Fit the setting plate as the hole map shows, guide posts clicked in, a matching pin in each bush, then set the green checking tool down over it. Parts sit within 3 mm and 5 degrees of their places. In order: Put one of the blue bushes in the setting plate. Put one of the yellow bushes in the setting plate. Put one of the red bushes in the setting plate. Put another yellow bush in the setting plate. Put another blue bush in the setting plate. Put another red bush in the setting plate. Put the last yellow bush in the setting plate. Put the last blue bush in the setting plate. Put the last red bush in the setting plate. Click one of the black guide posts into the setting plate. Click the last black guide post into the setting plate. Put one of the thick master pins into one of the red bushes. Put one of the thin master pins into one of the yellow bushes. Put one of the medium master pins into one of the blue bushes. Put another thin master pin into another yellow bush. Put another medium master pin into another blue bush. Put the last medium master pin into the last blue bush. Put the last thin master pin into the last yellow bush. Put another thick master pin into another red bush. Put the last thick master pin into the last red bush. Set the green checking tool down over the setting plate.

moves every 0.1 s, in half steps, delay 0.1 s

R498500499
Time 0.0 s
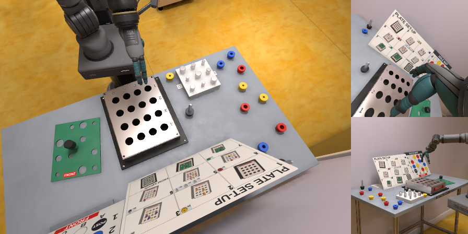C569 R474604331500600500515500401080t513490603i518589604m503590605e406561405

B498503501
B494510505
B487519511
B480529516
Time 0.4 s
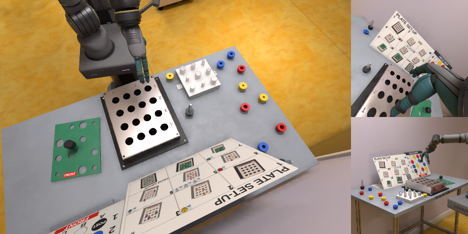C569 R477604333500600500516500401080t513490603i518589604m503590605e407561407

B474538521
R502498501 B469546525
B465551528
B462555530
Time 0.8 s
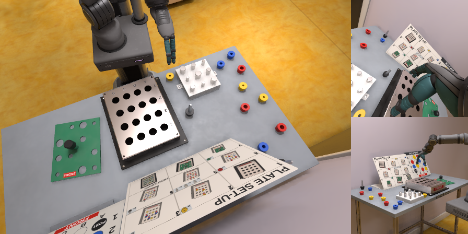C569 R496604352500600500522500403080t513490603i518589604m503590605e421561419

B461557531
B460558532
B461556531
B464552529
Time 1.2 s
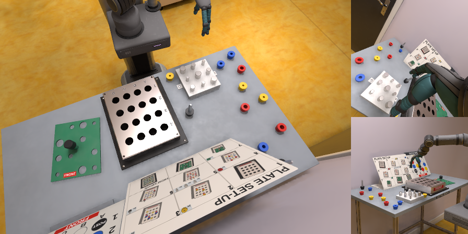C569 R523604380500600500531500405080t513490603i518589604m503590605e441561440

B468547526
B473541522
B478532517
B485523512
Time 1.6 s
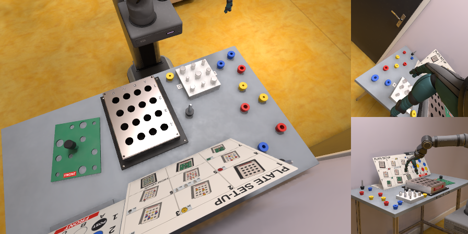C569 R541604405500600500538500407080t513490603i518589604m503590605e457561460

B492513507
hold
hold
hold
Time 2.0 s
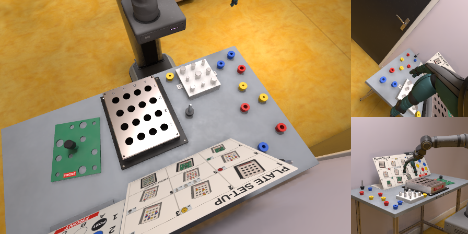C569 R546604411500600500539500408080t513490603i518589604m503590605e461561466

hold
hold
hold
R501516485500496500500t500502501i500498501m500497500
R503536473500490500500t500508501i500492501m500492500
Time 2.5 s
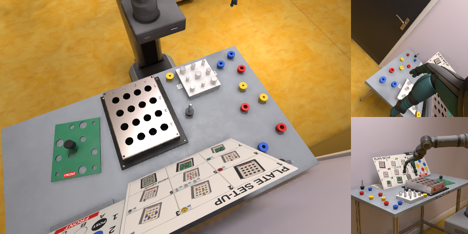C569 R546604411500600500539500408080t513490603i518589604m503590605e461561466

R506566451500482500500t500511501i500489501m500488500
R506588437500476500500t500512500i500488500m500488500
R508604425500474500500t500512500i500489500m500488500
R508610420501472498500t500503500i500499500m500499500
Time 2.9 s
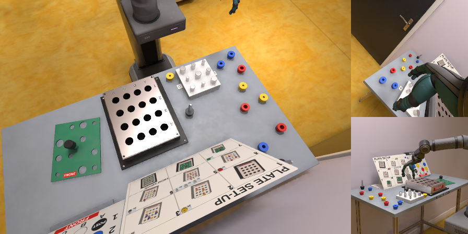C569 R547614404499600500548500412061t513502604i518576605m503577605e464561463

R508614418501470498500t501517499i500489499m500493499
R508614418501470498500t500504500i500496500m500496500
R508612418498470499500m500495500
R507606422498472499500
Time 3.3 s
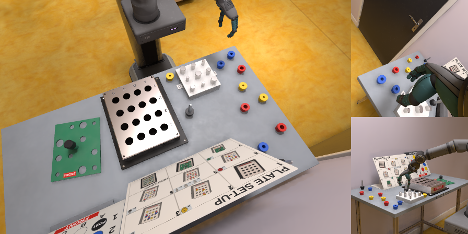C569 R548632391499600501561501421043t513513604i518568605m503570605e472563455

R506594432499476497500
R504578444499480497500
R502560463
R500542475500492500500
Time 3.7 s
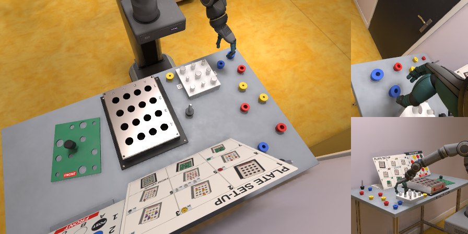C569 R549647381500600500571500429046t513510605i518569606m503569605e477567445

R500524487
hold
hold
hold
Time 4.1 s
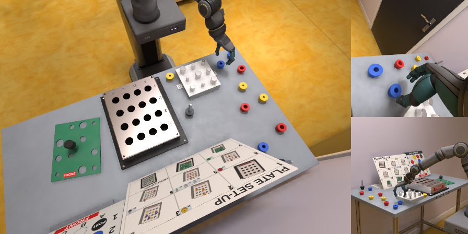C569 R549651379500600500573500431046t513510605i518569606m503569605e478568443

hold
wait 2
R501514503
R503530505
R503548505
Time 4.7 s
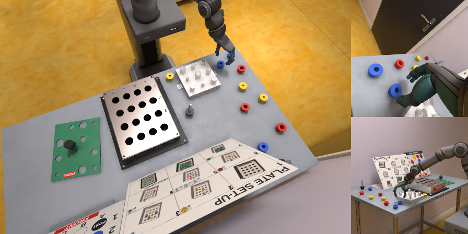C569 R550652379500600500573500431046t513510605i518569606m503569605e478568443

R501552503t500502500i500497500m500497500
R500546500t500508500i500492500m500492500
R498536499t500511500i500488500m500488500
R498522499t500511500i500494500m500490500
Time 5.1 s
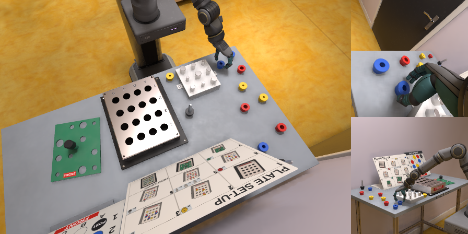C569 R550660380500600500573500431037t513514605i518564606m503564605e481570441

R498512499t500504500i500494500m500495500
Rt500501499i500497499m500500499
Rt501505498i500494498m500499499
Rt501510498i500493498m500499499
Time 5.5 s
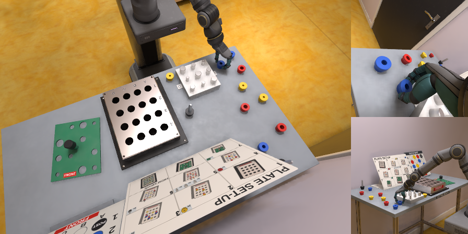C569 R550662380500600500573500431029t513517605i518559606m503559605e481571440

hold
R498490499t501506499i499496499
R499472497
R491446489501502498500i499495499
R477418473501506498500
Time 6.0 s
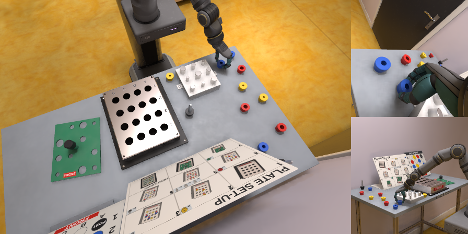C569 R550660380500600500573500431028t513518604i518559605m503558605e481570440

R457412452500514500500
R433422429500520500500
R415444415500526500500
R400462408500528500500
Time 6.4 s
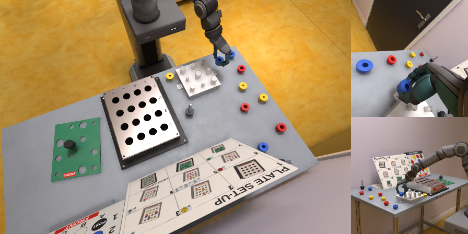C569 R543647372500600500567500426028t513518604i517559605m503558605e476568442

R391476409500530500500
R386482412500532500500
R383484415500532500500
R380486418500532500500
